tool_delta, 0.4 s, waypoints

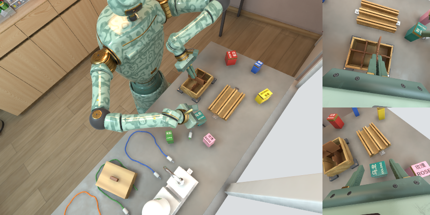R 60 773 331, 63 69 35, 48 1 -88, 73. L 51 763 559, 40 84 -36, -66 0 -75, 3. Base. Camera 870, -15 89 44, 99 17 0

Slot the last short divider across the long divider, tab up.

R500500500 L494498507500500500497 B500500500
